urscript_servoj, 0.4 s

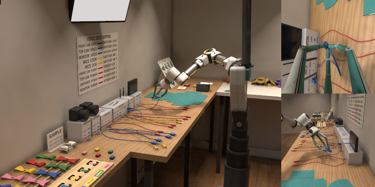R joints 109 53 -126 120 42 -76 -67, 674 -328 88, 58 -36 -73, -61 40 -68, 7, tips 0 -15 201, 6 3 200, -6 4 200. Torso joints 333. Base. Camera -154 2177 717, 35 -91 -22, -93 -36 0
servoj([1.8971, 0.9262, -2.1975, 2.0902, 0.7373, -1.3319, -1.1736])
rq_move(245)
set_thumb([0.000, -0.015, 0.201])
set_index([0.006, 0.003, 0.200])
set_middle([-0.006, 0.004, 0.200])
set_torso([0.333])
set_base([0.000, 0.000, 0.0000])

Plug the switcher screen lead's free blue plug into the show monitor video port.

servoj([1.5363, 1.1739, -2.1042, 1.7965, -0.1966, -0.6226, -1.2035])
rq_move(255)
set_thumb([0.000, -0.009, 0.199])
set_index([0.002, -0.002, 0.198])
set_middle([-0.001, -0.002, 0.197])
set_torso([0.335])
set_base([0.000, 0.000, -0.0001])
